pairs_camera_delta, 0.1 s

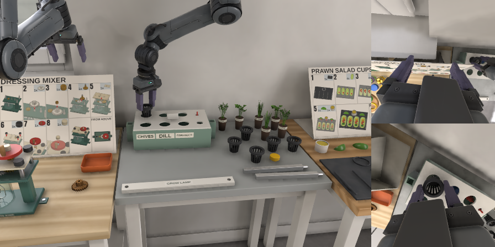R -161 -75 1223, -8 86 51, 71 -31 64, 51. L -431 -246 1121, -1 69 72, 100 1 1, 94. Base. Camera 617, 1 -89 -45

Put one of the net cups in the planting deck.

R: position x=+0 y=+14 z=+8 rotation rx=+0.1 ry=+0.0 rz=+0.0 grip=-3 | L: position x=+0 y=+0 z=+0 | base forward=+0 left=+0 turn_left=+0.0
